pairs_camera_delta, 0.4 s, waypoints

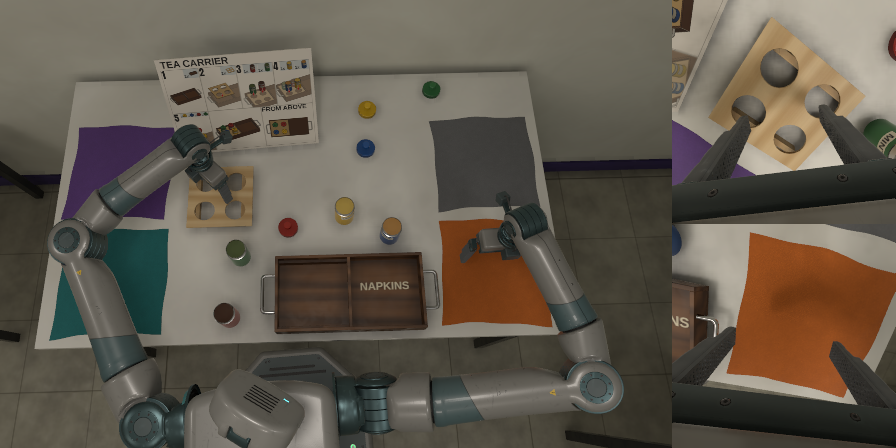R 397 81 1317, 0 32 95, 100 -8 3, 128. L -338 -104 1435, 0 32 95, 73 65 -22, 93. Base. Camera 1417, 0 -32 -95

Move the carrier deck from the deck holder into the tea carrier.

R: position x=+0 y=+0 z=+0 rotation rx=+0.1 ry=+0.1 rz=+0.0 | L: position x=+0 y=+5 z=+15 rotation rx=+0.0 ry=-0.1 rz=+0.1
